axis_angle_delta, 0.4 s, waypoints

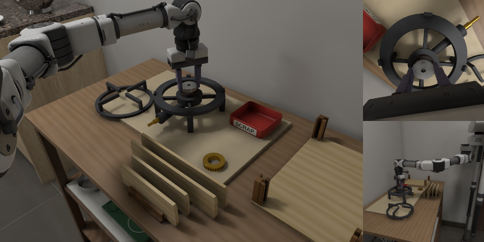R 825 216 872, 0 0 -100, -88 47 0, 46. Base. Camera 242 -353 1329, 56 59 -59, 70 -71 -5

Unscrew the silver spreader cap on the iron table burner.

position: -0.1 0.0 0.0; rotation: 0.00 0.00 1.00 51.5; gripper: 3.6
base: 0.0 0.0 0.0
